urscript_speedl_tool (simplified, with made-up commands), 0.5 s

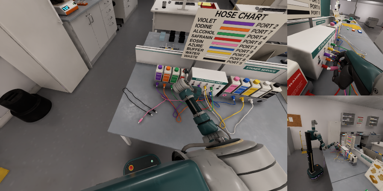R 354 611 442, 21 87 44, 96 -10 -26, 0, tips 13 35 105, 23 56 107, 6 45 62, -10 43 56, -22 42 51. Base. Head -15 56. Camera 1515, 0 83 56, 100 0 0

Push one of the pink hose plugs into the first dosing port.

speedl(in_tool([0.000, 0.000, 0.000, 0.00, 0.00, 0.00]), a=5)
rq_move(255)
set_thumb([-0.001, -0.006, 0.004])
set_index([0.000, 0.001, -0.001])
set_middle([0.000, 0.000, 0.000])
set_ring([0.000, 0.000, 0.000])
set_little([0.000, 0.000, 0.000])
set_base([0.000, 0.000, 0.000])
set_head([0.00, 0.00])
